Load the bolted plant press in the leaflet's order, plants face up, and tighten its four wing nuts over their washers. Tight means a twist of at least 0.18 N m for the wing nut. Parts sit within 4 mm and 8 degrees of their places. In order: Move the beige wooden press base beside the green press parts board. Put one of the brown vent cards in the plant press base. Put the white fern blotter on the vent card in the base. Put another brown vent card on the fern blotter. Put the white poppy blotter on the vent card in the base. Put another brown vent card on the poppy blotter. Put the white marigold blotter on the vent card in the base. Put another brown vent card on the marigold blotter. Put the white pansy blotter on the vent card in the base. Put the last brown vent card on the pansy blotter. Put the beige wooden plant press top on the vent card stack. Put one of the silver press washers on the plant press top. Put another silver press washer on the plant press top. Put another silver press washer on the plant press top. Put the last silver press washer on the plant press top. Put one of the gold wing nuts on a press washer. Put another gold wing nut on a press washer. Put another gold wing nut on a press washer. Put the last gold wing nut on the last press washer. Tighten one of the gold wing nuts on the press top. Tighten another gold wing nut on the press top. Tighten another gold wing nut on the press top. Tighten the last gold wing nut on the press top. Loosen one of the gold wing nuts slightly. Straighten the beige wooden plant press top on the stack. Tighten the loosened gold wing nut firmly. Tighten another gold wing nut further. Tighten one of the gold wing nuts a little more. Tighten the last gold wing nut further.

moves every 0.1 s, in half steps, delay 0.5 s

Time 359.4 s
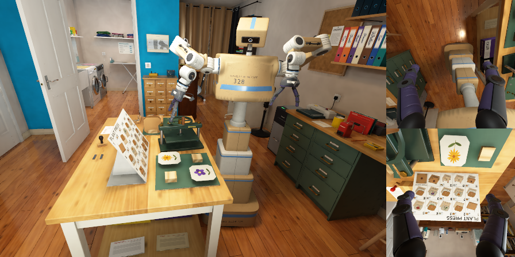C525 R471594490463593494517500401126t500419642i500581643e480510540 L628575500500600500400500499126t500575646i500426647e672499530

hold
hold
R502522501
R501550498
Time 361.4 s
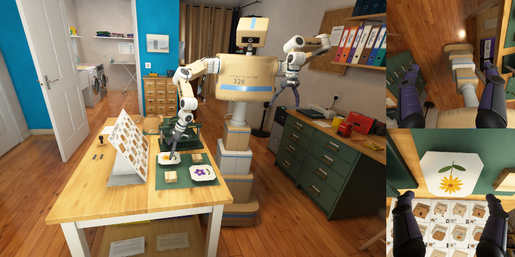C525 R470650486463593495516501401126t500419642i500581643e484550530 L628575500500600500400500499126t500575646i500426647e672499531

R504496502
hold
R504496502
hold
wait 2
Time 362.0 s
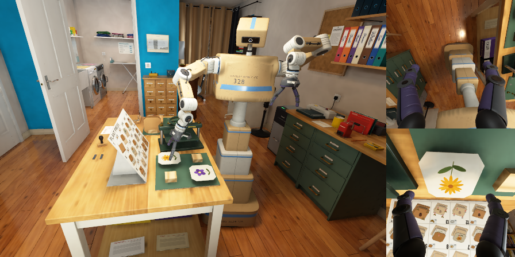C525 R470651486463593494517500401126t500419642i500581643e484551530 L628575500500600500400500499126t500575646i500426647e672499531

R500512504
R500528504
R500538504498500499500
R501540503
R500534504
R502522505t500507504i500494503
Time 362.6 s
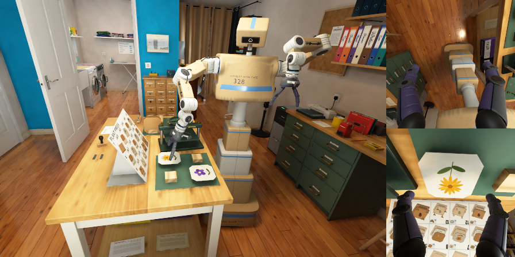C525 R470652486463593494517500401126t500419642i500581643e485551530 L628575500500600500400500499126t500575646i500426647e672499531

R503508503t500513504i500488504
R503500503500500500500i500488503
hold
R501496503t500495499i500495502
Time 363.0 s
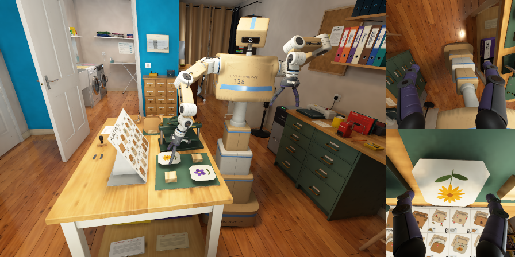C525 R470659486463593494516500401126t500419642i500581643e487556530 L628575500500600500400500499126t500575646i500426647e672499531

Rt500498501i500488505
Rt500505503i500482505
Rt500510504
Rt500515505i500484502
